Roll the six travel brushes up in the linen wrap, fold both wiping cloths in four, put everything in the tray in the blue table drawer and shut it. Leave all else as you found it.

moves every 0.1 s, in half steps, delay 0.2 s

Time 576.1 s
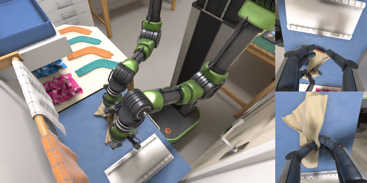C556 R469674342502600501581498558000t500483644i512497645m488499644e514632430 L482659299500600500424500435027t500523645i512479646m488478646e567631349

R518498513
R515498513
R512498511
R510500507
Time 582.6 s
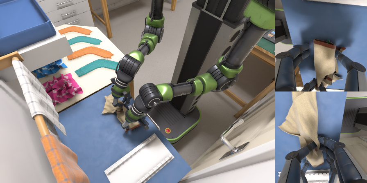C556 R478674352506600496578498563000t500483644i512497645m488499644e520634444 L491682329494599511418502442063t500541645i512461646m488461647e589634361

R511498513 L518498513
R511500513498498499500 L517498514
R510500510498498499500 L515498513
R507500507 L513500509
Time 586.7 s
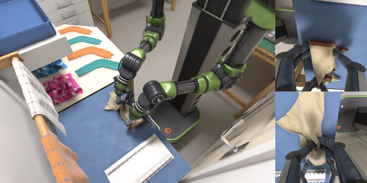C556 R481676355508599493577498564000t500483644i512498645m488499644e522634449 L494682332494599511418502442063t500541645i512461646m488461647e594634363

Ri500520501m500520501 L500490500
R500498503i500514500 L502488501
R500494503 L502488501
R502492501 L503490500
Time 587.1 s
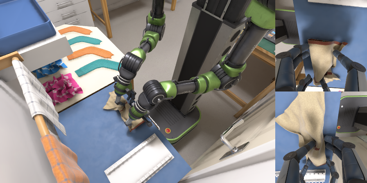C556 R481676355508599493577498564028t500475646i512519647m488522647e522634449 L494680331494599511418502442063t500541645i512461646m488461647e593634363

R502488501 L503490500
R502488501 L503490500
R502490501 L502492501
hold
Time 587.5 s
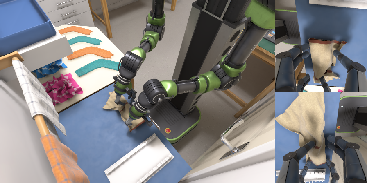C556 R481674355508599493577498564034t500474646i512525647m488525647e522634449 L495678331494599511418502442063t500541645i512461646m488461647e593634363

hold
hold
R500492503 L503492500t500492500i500508500m500508500
R499482504 L503484500t500488500i500512500m500512500
R495468507 L503470495t500488500i500512500m500512500
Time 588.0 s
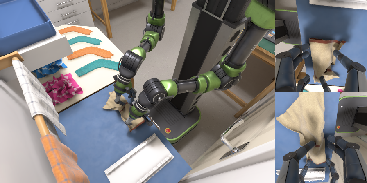C556 R481674355508599493577498564034t500474646i512525647m488525647e522634449 L495678331494599511418502442063t500541645i512461646m488461647e593634362

R493460510 L505460493t500498500i500502500m500502500
R486456517 L505454489t500493498i500506499m500506499
R477456523502502501500 L508456486497500498500t500498500i500501500m500502500
R469460527502504504500 L507458480495498497500t500492499i500506499m500507499
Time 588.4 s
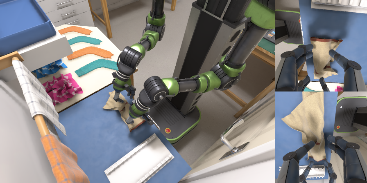C556 R480668357508599493577498564034t500474646i512525647m488525647e522634449 L495672330494599511418502442043t500530645i512471646m488471647e593634362

R464464526504506505500 L506460477495498497500t500499501i500502500m500502500
R462468529504506505500 L507464476494498498500t500496499i500504499m500504499
R460472528504504505500 L507466476494498498500t500502501i500500501m500499501
R461472531504504505500 L507466476494496498500
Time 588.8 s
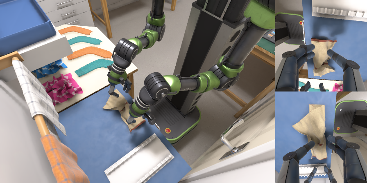C556 R473660362506600494579499561034t500474646i512525647m488525647e521634448 L497664325496600508419501441032t500525645i512475646m488476646e590634362

R459472530504504505500 L506466475495498497500
R461472531503504502500 L506464475495498497500
R461472531503504502500 L505464476495498497500
R462472529503504502500 L502464477495498497500
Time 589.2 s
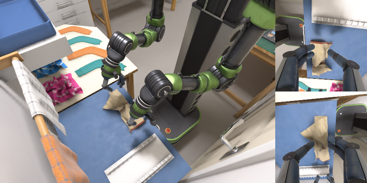C556 R467656366503600496580500560034t500474646i512525647m488525647e521634447 L498659321497600505420501440034t500526646i512475647m488475647e588634361

R462470529502502504500 L501464478
R462468529502500504500 L499462480497500498500
R462468529503500502500 L498460482497500498500
R465470529503500502500 L498462482
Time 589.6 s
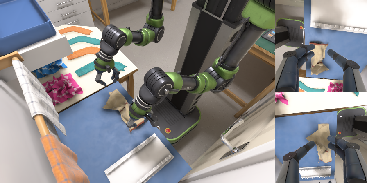C556 R459651371502600497581500558034t500474646i512525647m488525647e519634445 L498652317499600503420501439035t500526646i512475647m488475647e584634359

R467472526503500502500 L496464482496500499500
R475478521 L498472486
R481484516 L500478490
R490490510502500501500
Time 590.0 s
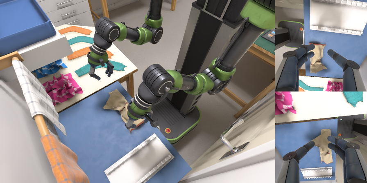C556 R452646376500600499581500558034t500474646i512525647m488525647e516634443 L497646313499600501420500440035t500526646i512475647m488475647e579634356

R497494505
hold
hold
R501504496t500505500i500496500m500495500 L499504502t500495500i500505500m500505500
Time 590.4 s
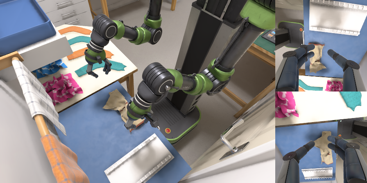C556 R450644378500600500581500558034t500474646i512525647m488525647e515634442 L497644312500600500420500440035t500526646i512475647m488475647e577634356

R501510491i500495500 L498510503m500506500
R501520481501498498500t500505500m500494500 L493520507t500494500i500506500m500506500
R501528474t500503500i500495500m500496500 L491526509500502500500t500497499i500502499m500503499
R500532468501496498500t500505498i500497499m500496499 L489532512t500492497i500506498m500506498
R502536467t500501500i500498500m500499500 L489536512500502500500t500497499i500503499m500503499
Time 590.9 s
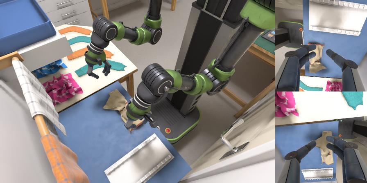C556 R450646376500600500581500559025t500479646i512521647m488521647e515634442 L496646313500600500420500440025t500521646i512479647m488480647e578634356

R502536467500496500500 L489538512500502500500t500494498i500505499m500505499
R500538466500496500500 L487538511t500492497i500507498m500507498
R500536466501496498500 L486536512500502500500t500503502i500498501m500498501
R500536466500496497500 L486536512
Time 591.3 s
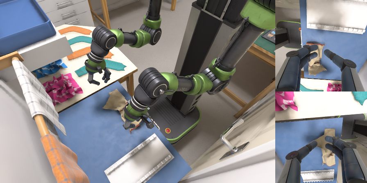C556 R450653369501600501580498561021t500481645i512518646m488518647e514633440 L494653315500600500419500441013t500515643i512485645m488485645e579634357

R500536466 L486536512t500507503
R500538466500496500500 L487538511499502502500
R500538466500498500500 L486538512
R500536466500498500500 L486538512
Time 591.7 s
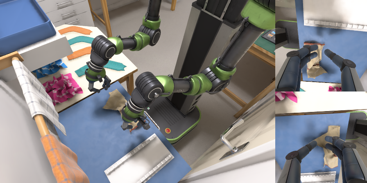C556 R450660364502600502578497562021t500481646i512518646m488518647e513633438 L491659316501600500419501441018t500518645i512483646m488483646e580634357

R502536467 L486538512
R502538467 L487538511
R500540468 L487540511
R501540471 L487540511
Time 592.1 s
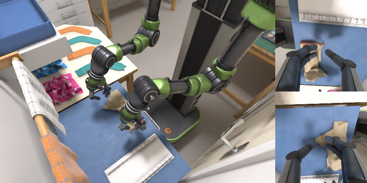C556 R450668356503600502577496563021t500481646i512518646m488518647e511632434 L488667318500600500419500442020t500519646i512482646m488482647e581634358

R501540478 L490540510
R502540487 L493540507
R502534494 L498534503
R501524498 L500526503
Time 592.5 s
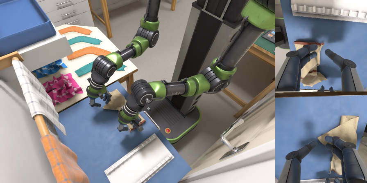C556 R450675351503600502577497563021t500481646i512518646m488518647e510632432 L486675320500600500419500442020t500519646i512482646m488482647e581634358

R502514501
hold
L502500501
hold
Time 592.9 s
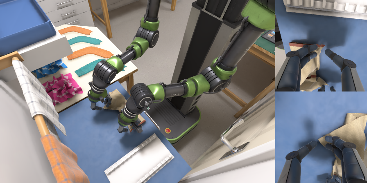C556 R450679351503600502577497563021t500481646i512518646m488518647e510632432 L485679320500600500419500442020t500519646i512482646m488482647e581634358

hold
R500504500 L502502501
R498510499 L503508502
R498514499 L503512502
R500512500 L503512502
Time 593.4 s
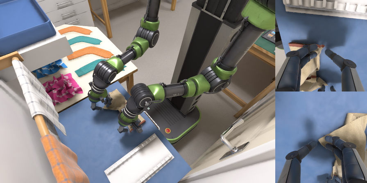C556 R450680351502600502577497563021t500481646i512518646m488518647e510632432 L485679320500600500419500442020t500519646i512482646m488482647e581634358

R502510501 L502510501
R502508501 L502508501
R502506501
L502502501
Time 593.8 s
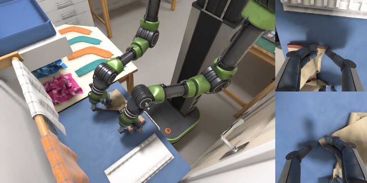C556 R450682350502600502577497563021t500481646i512518646m488518647e510632432 L486682320500600500419500442020t500519646i512482646m488482647e582634359

R500502503
hold
hold
Rt500505500i500495500m500495500 Lt500495500i500504500m500505500
hold
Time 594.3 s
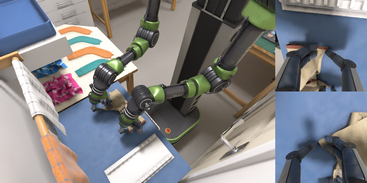C556 R450683350502600502577497563020t500481645i512518646m488518647e510632432 L486683320500600500419500442020t500519646i512482646m488482647e582634359

Rt500505500i500495500m500494500 Lt500495500i500504500m500505500
Rt500505500i500495500m500494500 Lt500495500i500504500m500505500
Rt500505500i500495500m500495500 Lt500495500i500504500m500505500
Rt500505500i500495500m500494500 Lt500495500i500504500m500505500
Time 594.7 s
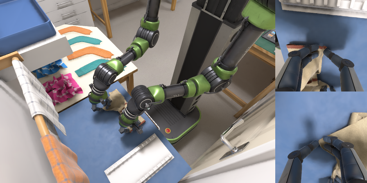C556 R449683350502600502577497563009t500486645i512513647m488512647e510632432 L486683320500600500419500442009t500513646i512486646m488488647e582634359

Rt500505500i500495500m500494500 Lt500495500i500505500m500505500
Rt500505500i500495500m500495500 Lt500495500i500505500m500505500
Rt500505500i500495500m500495500 Lt500495500i500505500m500505500
Rt500505500i500495500m500494500 Lt500494500i500505500m500506500
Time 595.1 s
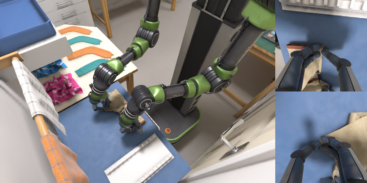C556 R450683350502600502577497563000t500491646i512508647m488507647e510632432 L486683320500600500419500442000t500508646i512491647m488492647e582634359

Rt500506500i500494500 Li500505500m500507499
Rt500503499i500498499m500497499 Lt500497499i500506500
R502504501t500510495i500493497m500491496 Lt500494498i500503499m500505498
Rt500516491i500488494m500486493 Lt500488494i500508496m500509496
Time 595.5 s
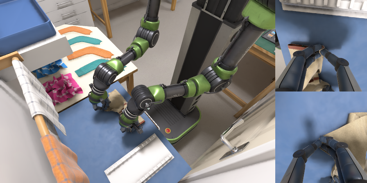C556 R450683350502600502577497563000t500493647i512505648m488505648e510632432 L486682321500600500419500442000t500507648i512493648m488494648e582634359

Rt500519490i500485493m500483492 Lt500482491i500511494m500514494
Lt500479489i500514493m500516492
Ri500488494 Lm500516492
hold
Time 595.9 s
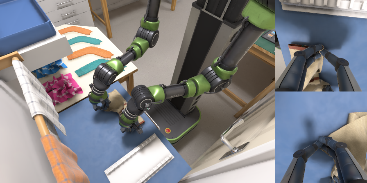C556 R450683350503600502577497563000t500496645i512501646m488504647e510632432 L486682320500600500419500442000t500505647i512495647m488496648e582634359

Rm500485493
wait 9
R500502503 L500500500
R499502504
R496500509 L498500499
R495500514 L497498498
R494500515 L497498498
R496500517 L497498498
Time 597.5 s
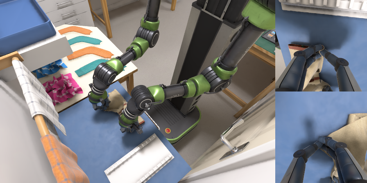C556 R449683351502600502577497563000t500496645i512501646m488504647e510632432 L486682320500600500419500442000t500505647i512495647m488496648e582634358

R493498517 L497498498
R493498517 L495496497
R493498517 L495496497
R494498515 L495496497
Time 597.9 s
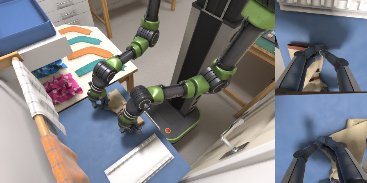C556 R448683354503600502577497563000t500496645i512501646m488503647e511632434 L485682320500600500419500442000t500505647i512495647m488496648e581634358

R494496515 L496498495
R493496517 L496498495
R494498518500502500500 L495498494
R494498518 L493498495
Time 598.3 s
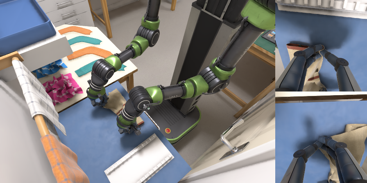C556 R446683357502600502577497563000t500496645i512501646m488503647e511632435 L484682319500600500419500442000t500505647i512495647m488496648e580634358

R494498515 L493498495
R494498515500502500500 L493498495
R494498515 L493498495
R494498518500502500500 L493498495
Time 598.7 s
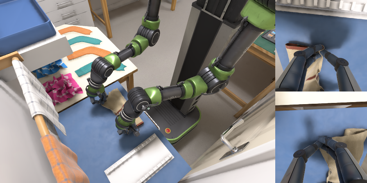C556 R445682360503600502578497562000t500496645i512501646m488503647e512633437 L482682318500600500419500442000t500505647i512495647m488496648e578634357

R494498515500502500500 L495498494
R494498515 L495498494
R496498512500502500500 L495498497
R497500510 L497498498
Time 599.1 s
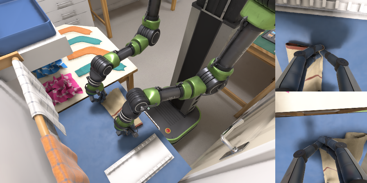C556 R443682363503600502579497561000t500496645i512501646m488503647e512633438 L481682316500600500419500442000t500505647i512495647m488496648e576634356

hold
hold
R502498501
hold
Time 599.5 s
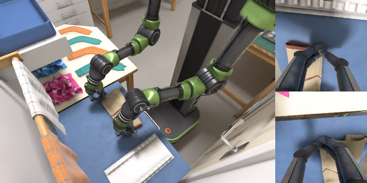C556 R443682364503600502579497561000t500496645i512501646m488503647e512633438 L480681316500600500419500442000t500505647i512495647m488496648e576633356

hold
hold
hold
hold
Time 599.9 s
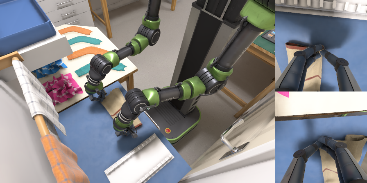C556 R443682364503600502579497561000t500496645i512501646m488503647e512633438 L480681316500600500419500442000t500505647i512495647m488496648e576633356

Rt500516492i500489495 L500500500t500481490
R500498500t500507495i500497497m500494496 L497500498t500490493i500505496m500507495
R497498500t500492499i500511500m500508499 L495500497t500506498i500493499m500493499
Rt500484500i500517500m500513499 L495500497t500514499i500486500m500484500
R498498499t500481501i500518501m500516500 L497500498t500518500i500483501m500483500
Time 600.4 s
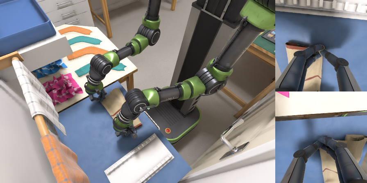C556 R443682364503600502579497561000t500496645i512502646m488504647e512633438 L480682316500600500419500442000t500505647i512495647m488495648e575633356

R500498497m500514500 L497500498i500488501
Rt500494500m500508500 L497500498t500506500i500495500m500495499
R498498499t500499500 L495500497
L495500497
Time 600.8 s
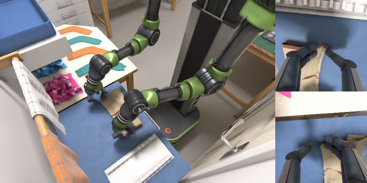C556 R442682363503600502579497561023t500479645i512519646m488518646e512633438 L479682315500600500419500442024t500521645i512480647m488480647e574633356

R498498499 L495500497
hold
hold
hold
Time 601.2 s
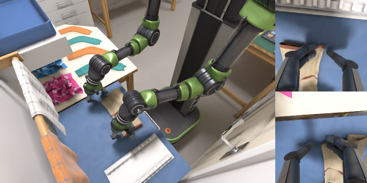C556 R442682363503600502579497561027t500478645i512521647m488522646e511633438 L478682314500600500419500442027t500523645i512479647m488479646e573633355

R500494500 L502492501
R499488502 L500486500
R497478500 L500476497
R497470500 L499468494
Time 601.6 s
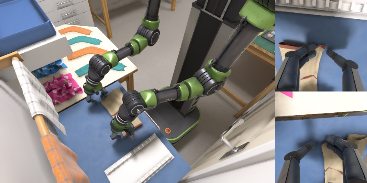C556 R442682363503600502579497561027t500478645i512521647m488522646e511633437 L478682314500600500419500442027t500523645i512479647m488479646e573633355

R499462502500504500500 L501462496500498500500
R501460506499508502500 L505460496500494500500
R503458510499512502500 L508458496500490500500
R505458513500514503500 L511456498500488500500
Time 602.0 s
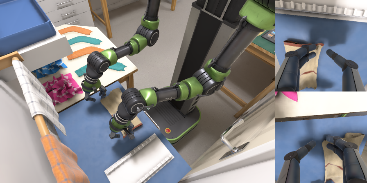C556 R441676363503600502580497560027t500478645i512521647m488522646e511633437 L477676313500600500419500441027t500523645i512479647m488479646e572633355

R507458515500516503500 L513458499501488498500
R507458515500516503500 L514458500501486498500
R507460515499516502500 L514460498500486500500
R506462512499516502500 L514462498500486500500
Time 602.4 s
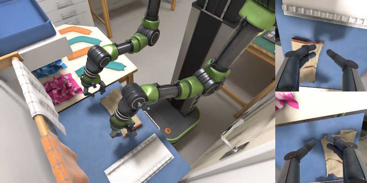C556 R442668365501600501586499551027t500478645i512521647m488522646e511633437 L480668313500600500424500435027t500523645i512479647m488479646e571633354

R506470509499514502500 L511470498500490500500
R504478508 L507478500500492500500
R504488505500504500500 L504488501
R502494504500502500500
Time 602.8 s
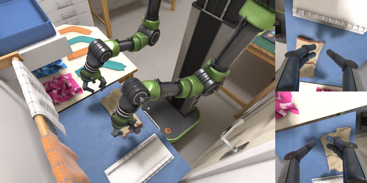C556 R443662367500600500590500544027t500478645i512521647m488522646e512633438 L481662312500600500429500429027t500523645i512479647m488479646e571633354

hold
hold
R507500500t500495500i500505500m500504500 L504500505t500504500i500495500m500495500
R513502499500498500500t500487500i500513500m500513500 L505502511500502500500t500513500i500487500m500487500
R522504496498496499500t500487500i500513500 L506502519502504501500t500516500i500484500m500484500
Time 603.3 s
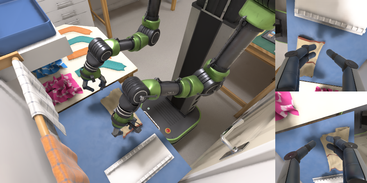C556 R443662368500600500590500543027t500478645i512521647m488522646e512633438 L482661312500600500430500429027t500523645i512479647m488479646e571633354

R530504496498494499500 L506504526503504502500t500512500
R535506496496494499500m500504500 L507506532503506502500m500493500
R538506495496494499500 L507506535503506502500
R539506493497494498500 L507506535503506502500
